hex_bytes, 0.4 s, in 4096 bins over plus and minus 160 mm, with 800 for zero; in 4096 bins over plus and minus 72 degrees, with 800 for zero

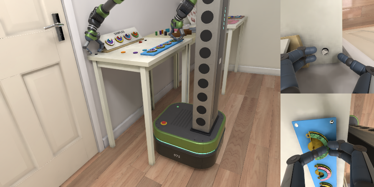R 247 270 1412, -2 100 2, 83 2 -55, 2, tips 0 -10 129, 12 9 131, -12 9 131. L -333 276 1257, 1 100 1, -73 1 -68, 49, tips 0 33 130, 12 -32 131, -12 -33 131. Base. Camera 1087, -4 44 90, 100 9 0

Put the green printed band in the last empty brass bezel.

800800800800800800FFE8008008008008008008008008007FB802829802801804B348007B07FB80083F7FF8008597FF800800800
